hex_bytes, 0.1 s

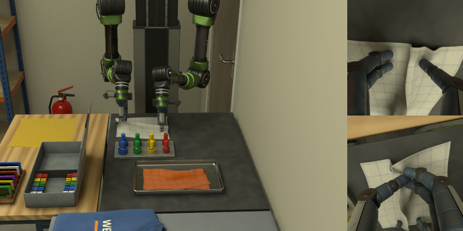R -212 1003 1871, 0 100 2, 1 -2 100, 0, tips 0 -3 140, 12 6 144, -12 3 145. L -33 1029 1868, 0 100 5, 2 5 -100, 43, tips 0 32 146, 12 -28 147, -12 -28 147. Base. Camera 1868, 1 46 89, 100 -2 0

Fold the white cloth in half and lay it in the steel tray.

800800800800800800FFF8008008008008008008008008007FB7CE802800800800AEA800800800800800800800800800800800800
